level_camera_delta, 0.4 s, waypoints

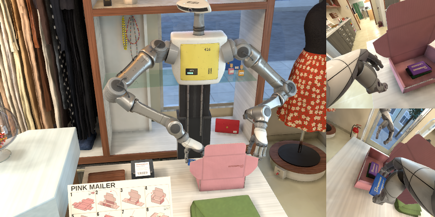R 142 990 1358, 0 100 0, 98 0 -18, 69, tips 12 8 134, 25 92 135, 7 93 135, -12 88 132. L 436 987 1397, -34 94 -2, -14 -3 99, 49, tips 13 -18 134, 25 -84 135, 7 -84 135, -12 -85 132. Base. Camera 1118, -1 45 89, 100 3 0

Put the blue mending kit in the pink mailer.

R596510503499483500485t501533495i498481498m500489498r501497500 L500500500500500500501t500500500i500500500m500500500r500499500 B500500500
